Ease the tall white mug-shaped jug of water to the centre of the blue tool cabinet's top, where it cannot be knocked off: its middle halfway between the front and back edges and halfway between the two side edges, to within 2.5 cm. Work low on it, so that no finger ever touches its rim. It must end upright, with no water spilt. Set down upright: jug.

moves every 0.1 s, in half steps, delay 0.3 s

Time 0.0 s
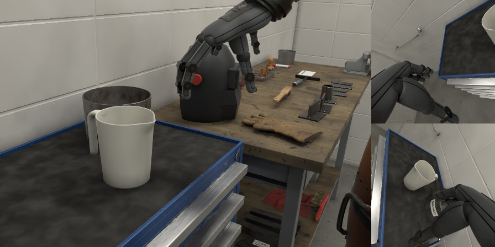C521 R529534455499600500403499475081t513490603i518589604m503590605r489590602e613440465 L512534372500600500597500525081t513510603i518411604m503411605r489410602e596444352

hold
Rt506503501i500503499m500501500
Rt531522501i501508497m500508499r500503499
Rt548548489i503520488m500521494r499511496
Rt541569472i504526481m500528489r497523487
Rt509574461i504523481m500525486r496525483
Rt488552469i502514487m500517487
Rm501510491r499508493
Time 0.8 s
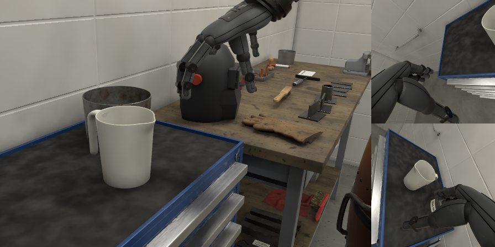C521 R529534455499600500403499475070t554521600i519602598m503605602r489598600e613440465 L512534372500600500597500525081t513510603i518411604m503411605r489410602e596444352

Rr500504497
Rt495504498m500499501r500500501
Rt497502499i498489511m500490510r502487511
Ri497490509m499486512r503487511
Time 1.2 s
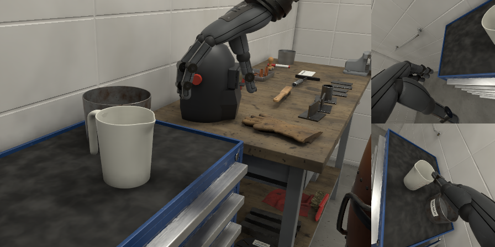C521 R529534455499600500403499475028t554583565i522618584m503627588r486619584e613440465 L512534372500600500597500525081t513510603i518411604m503411605r489410602e596444352

Ri497487510m499486511r502486510
Ri498486509m499485510r501485508
Ri499485508m500484508r501485507
Ri500487506m500483507r501485506
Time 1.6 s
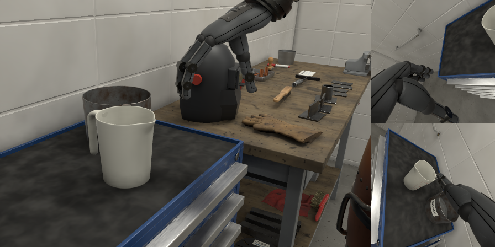C521 R529534455499600500403499475014t548586563i520608594m503617597r488609594e613440465 L512534372500600500597500525081t513510603i518411604m503411605r489410602e596444352

Ri500490504m500487504r501488503
Ri500492502m500489502r500491502
Rm500492501r500493500
Ri500496501m500493500r500494500
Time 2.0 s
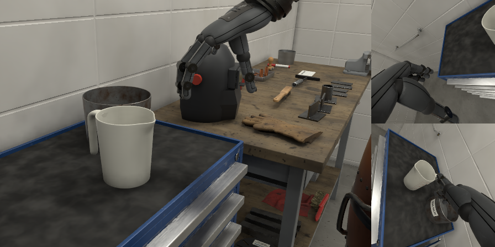C521 R529534455499600500403499475000t548586563i518592603m503599606r489592602e613440465 L512534372500600500597500525081t513510603i518411604m503411605r489410602e596444352

Ri500494500m500494500r500495499
Rm500494499r500495499
Ri499496500m500495499
Ri499496500m500495499
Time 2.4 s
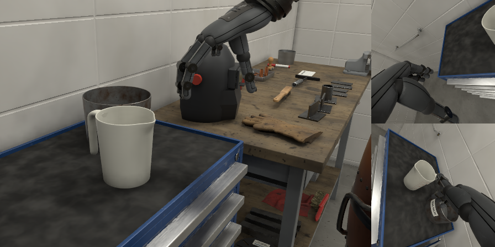C521 R529534455499600500403499475000t548586563i518583606m503586608r489580603e613440465 L512534372500600500597500525081t513510603i518411604m503411605r489410602e596444352

Rm500495498e503506512
Ri500497500m500495498e506508520
Rm500496498e506508520
R501500502e507508517
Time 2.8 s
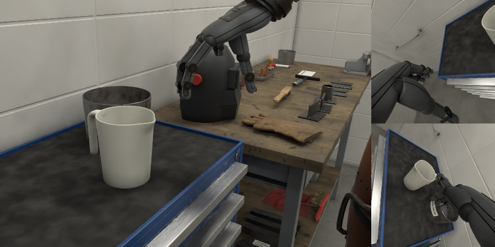C521 R529534455499600500403499475000t548586563i517576606m503579607r489576602e613440465 L512534372500600500597500525081t513510603i518411604m503411605r489410602e596444352

Re508510519
Re507512522
Re507512524
Re508514526
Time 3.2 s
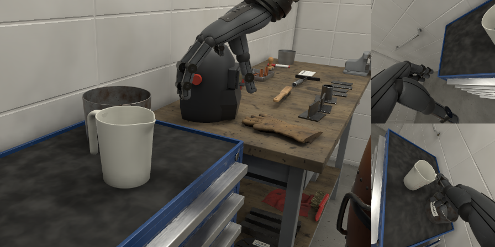C521 R529534455499600500403499475000t548586563i517574606m503574605r489576602e614442470 L512534372500600500597500525081t513510603i518411604m503411605r489410602e596444352

Re507518529
Re508522533
R500500500e509528538
R500504500502496503500e506524530
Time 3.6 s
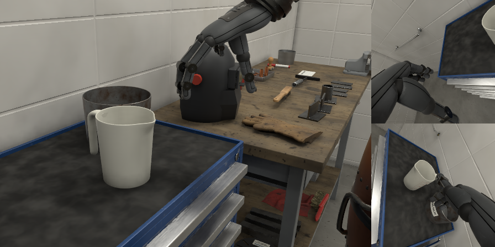C521 R529534455499600500403499474000t548586563i517574606m503574605r489576602e616445474 L512534372500600500597500525081t513510603i518411604m503411605r489410602e596444353

R500510500506492508500e501508512
R496520498509484513500e485488486
R491530494511476519500
R486534493513474523500
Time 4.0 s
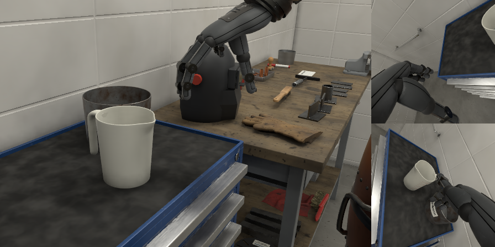C521 R529535456497600501404497472000t548586563i517574606m503574605r489576602e617450481 L512534372500600500597500525081t513510603i518411604m503411605r489410602e596444352

R484536491514472524500
R483536490514472524500e375464362
R479532487514472524500
R481534489513472523500
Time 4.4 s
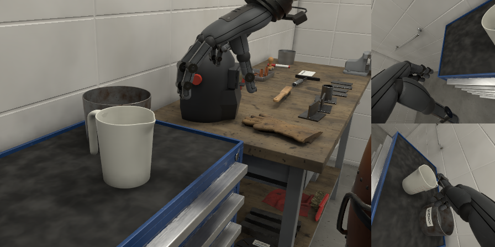C521 R526542454480598508413486453000t548586563i517574606m503574605r489576602e603441464 L512534372500600500597500525081t513510603i518411604m503411605r489410602e596444353

R479534490514472524500
R478534488512472525500
R478534486511472524500
R479532483513472523500
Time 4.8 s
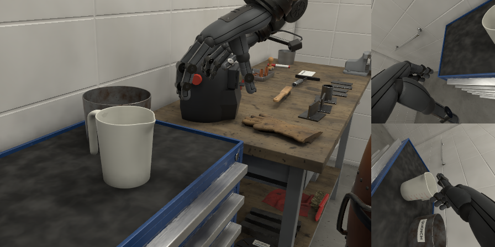C521 R522549452463592512426479436000t548586563i517574606m503574605r489576602e583441448 L512534372500600500597500525081t513510603i518411604m503411605r489410602e596444353

R477532484514472524500e433554483
R478532486514472524500e436558488
R478532486513472523500e445556494
R477530484513472523500e452554496
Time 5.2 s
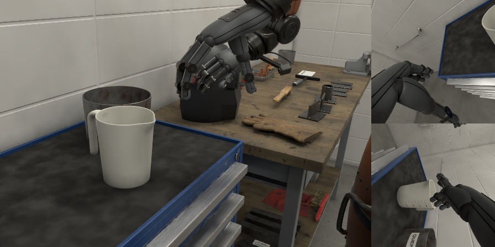C521 R515557449443581510448474419000t548586563i517574606m503574605r489576602e561454441 L512534372500600500597500525081t513510603i518411604m503411605r489410602e596444352

R476530482513472523500e456554496
R476528482514472524500e461554495
R476528482514472524500
R477530480513472523500
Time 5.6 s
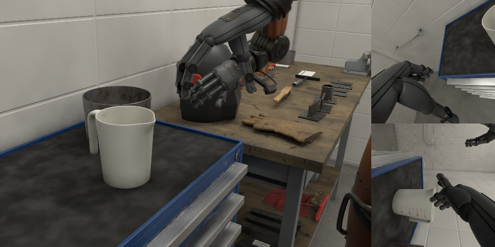C521 R511563446430571505468475409000t548586563i517574606m503574605r489576602e553463440 L512534372500600500597500525081t513510603i518411604m503411605r489410602e596444352

R477530480513472523500
R475526478513472523500
R475526478513472523500
R475526478514472524500
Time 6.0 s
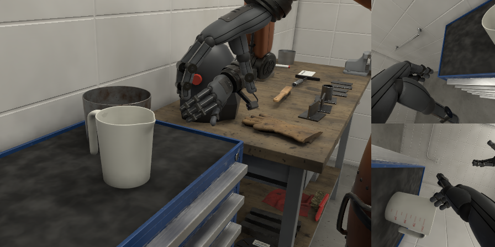C521 R504570441417555494495482402000t548586563i517574606m503574605r489576602e543478439 L512534372500600500597500525081t513510603i518411604m503411605r489410602e596444353

R475524478514472524500
R476522475513472523500
R475522474513472523500
R475520474513472523500e488540479
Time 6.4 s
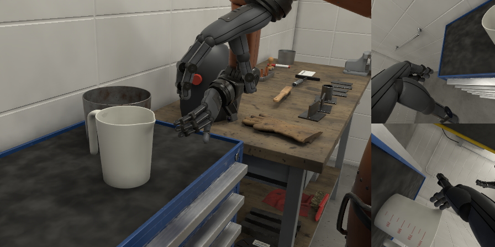C521 R499575436411542483515492402000t548586563i517574606m503574605r489576602e540485438 L512534372500600500597500525081t513510603i518411604m503411605r489410602e596444353

R477518472513472523500
R477516470513472523500
R476514468514472524500
R478512471514472524500
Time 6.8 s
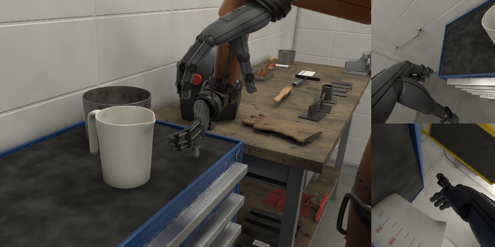C521 R493579430410529467536506407000t548586563i517574606m503574605r489576602e537494435 L512534372500600500597500525081t513510603i518411604m503411605r489410602e596444353

R484508477513472523500
R489504483512478518500
R493502490508486512500
R497500495504494507500
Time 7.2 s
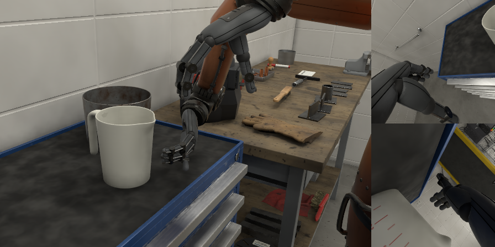C521 R488582422416516449554525420000t548586563i517574606m503574605r489576602e535502431 L512534372500600500597500525081t513510603i518411604m503411605r489410602e596444352

R501500497501498502500
R502500499
hold
hold
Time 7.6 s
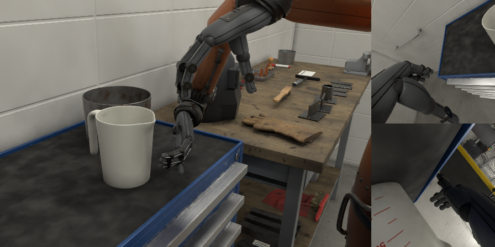C521 R487582421418513444557532425000t548586563i517574606m503574605r489576602e535503430 L512534372500600500597500525081t513510603i518411604m503411605r489410602e596444352

R494500499
R483504497
R472508497
R460510498500498500500
R457510500
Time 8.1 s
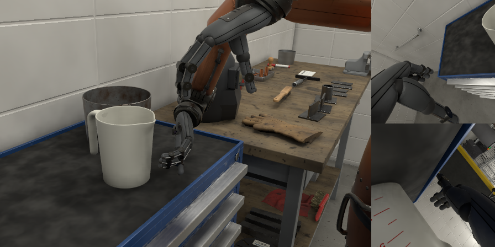C521 R487582421419513444558531424000t548586563i517574606m503574605r489576602e535503430 L512534372500600500597500525081t513510603i518411604m503411605r489410602e596444352

R462508501
R468502502500502500500
R469500504501506502500
R468500502501514502500
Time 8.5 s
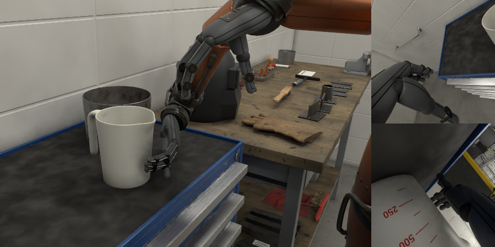C521 R479585420419513443558531425000t548586563i517574606m503574605r489576602e535508432 L512534372500600500597500525081t513510603i518411604m503411605r489410602e596444352

R466500499500518500500
R460498498500522500500i501499499
R454498500500526500500
R453498503498528501500
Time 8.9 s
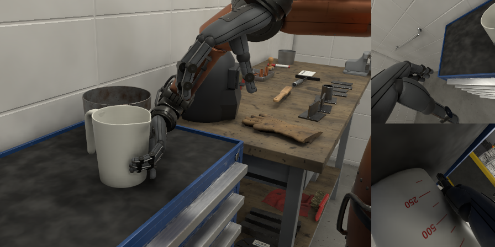C521 R471585421415513448553532421000t548586563i517575606m503574605r489576602e535511433 L512534372500600500597500525081t513510603i518411604m503411605r489410602e596444352

R457498505499526503500i500499500
R464498507500524500500i499499501
R468500507500520500500i499498502
R476500507500514500500i499497502
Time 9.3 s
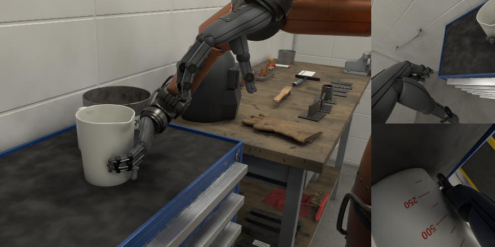C521 R461585422407513465537531413000t548586563i518574605m503574605r489576602e535510432 L512534372500600500597500525081t513510603i518411604m503411605r489410602e596444352

R483500507500512500500i499498501
R489498505e500502493
R494498502i500501499
Ri501505498
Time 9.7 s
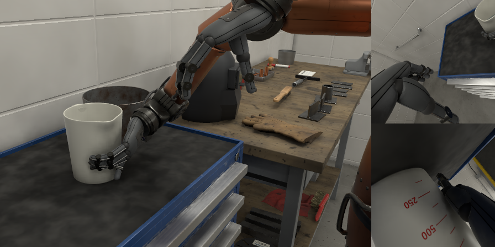C521 R454585424403513478525531408000t548586563i517574607m503574605r489576602e535510432 L512534372500600500597500525081t513510603i518411604m503411605r489410602e596444352

Ri501504498
Ri501500499
R505498497i500498500
R512498492i500498501
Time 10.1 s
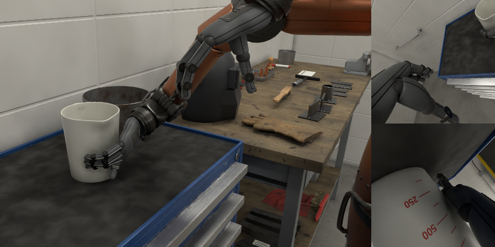C521 R453585424403513480523531408000t548586563i517576605m503574605r489576602e535511431 L512534372500600500597500526081t513510603i518411604m503411605r489410602e596444353

R524496486500502500500
R538494481
R556486479
R570474479
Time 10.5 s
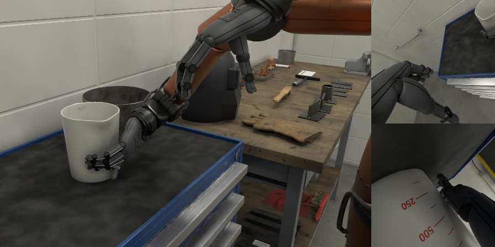C521 R455585423403513480523531408000t548586563i518575605m503574605r489576602e535508430 L512534372500600500597500525081t513510603i518411604m503411605r489410602e596444353

R577462489500500500500
R575452500
R566448511
R554450516500500500500
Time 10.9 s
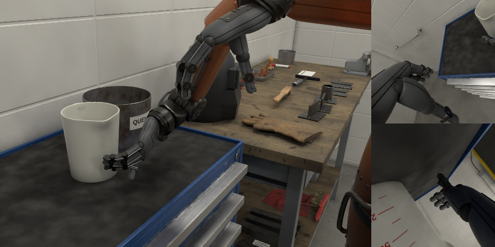C521 R468581419403513481522531408000t548586563i518574606m503574605r489576602e536497425 L512534372500600500597500525081t513510603i518411604m503411605r489410602e596444353

R539458515
R524472510
R511484505500500500500
hold
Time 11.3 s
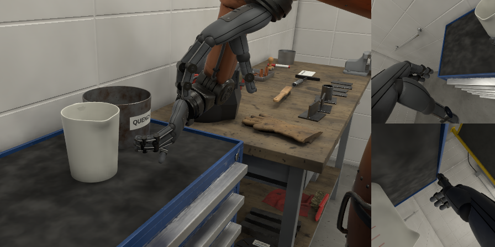C521 R480571421403513482522532408000t548586563i518574606m503574605r489576602e539487425 L512534372500600500597500525081t513510603i518411604m503411605r489410602e596444353

hold
hold
hold
hold
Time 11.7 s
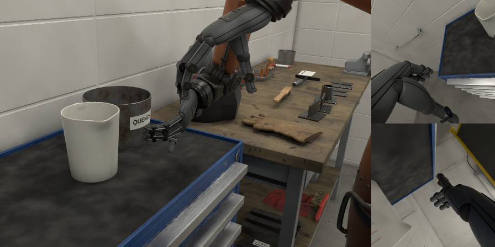C521 R483567422403513482522532408000t548586563i518574606m503574605r489576602e541482426 L512534372500600500597500525081t513510603i518411604m503411605r489410602e596444353

hold
hold
hold
hold
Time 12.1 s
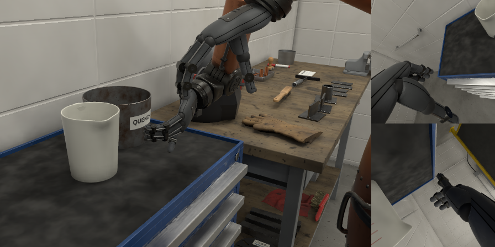C521 R483567422403513482522532408000t548586563i518574606m503574605r489576602e541482426 L512534372500600500597500525081t513510603i518411604m503411605r489410602e596444353

hold
hold
hold
hold
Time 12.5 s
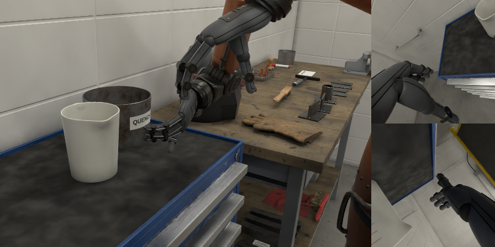C521 R483567422403513482522532408000t548586563i518574606m503574605r489576602e541482426 L512534372500600500597500525081t513510603i518411604m503411605r489410602e596444353

done
